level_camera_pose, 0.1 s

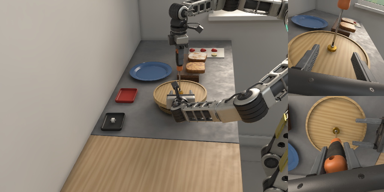R 108 607 1331, 0 100 -1, 17 -1 -99, 33. L 104 729 1255, 10 18 98, 99 0 -10, 70. Base. Camera 1686, -4 50 86, 100 7 0
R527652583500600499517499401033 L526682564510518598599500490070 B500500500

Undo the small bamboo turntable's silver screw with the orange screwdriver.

R527650583500600500514500401023
